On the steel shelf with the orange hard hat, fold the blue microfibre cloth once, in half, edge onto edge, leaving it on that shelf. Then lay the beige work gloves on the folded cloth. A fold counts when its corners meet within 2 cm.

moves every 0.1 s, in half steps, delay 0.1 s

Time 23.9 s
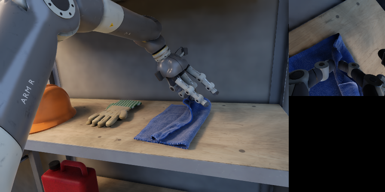C516 R540555429551586508547480414003t500485674i530594676m500511676r470602674e462487335

R471510534
R466522541
R467528537
R475532527500498500500
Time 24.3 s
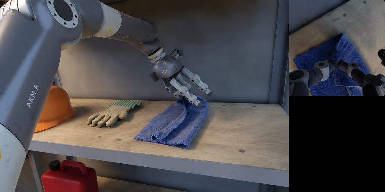C516 R535559436550586508548480414003t500485674i530594676m500511676r470602674e461493340

R484532520
R493520512
hold
hold
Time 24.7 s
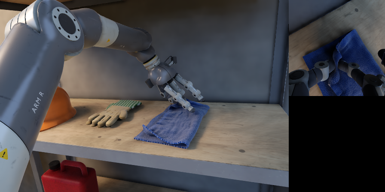C516 R531564440550586508548480415003t500485674i530594676m500511676r470602674e460496343

hold
hold
hold
Rt500504499i500503499m500491496r500504498
Rt500486502i500514493m500512501r500514490
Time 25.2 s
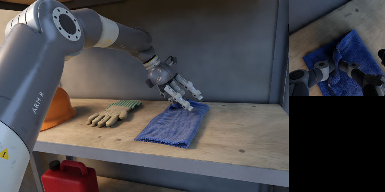C516 R532564440550586508548480415003t500485674i530594676m500511676r470602674e460496343

Rt500465502i500521487m500536502r500520485
Rt500460502i500524484m500543502r500515489
Rt500467500i500518487m500535501r500511491
Ri500512491m500518499r500506494
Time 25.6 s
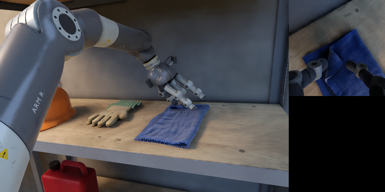C516 R532564440550586508548480415053t500461677i530613666m500537679r470618662e460496343

hold
Rr500505496
Rr500503497
hold
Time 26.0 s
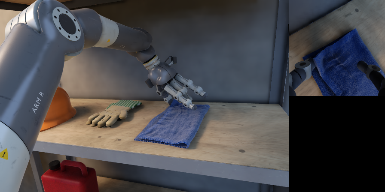C516 R532564440550586508548480415089t500443676i530625657m500555678r470621661e460496343

Rr500505496
Rr500503497
R498486499499500502500
R495464502r500505496
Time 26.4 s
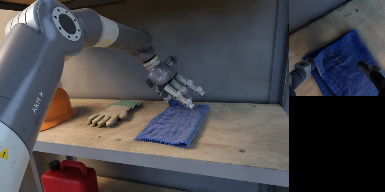C516 R531563440549587508548480415089t500443676i530625657m500555678r470620661e461496343

R491452490495492509500r500505496
R488452464486480520500
R489466436480468531500r500503497
R489488419479462539500
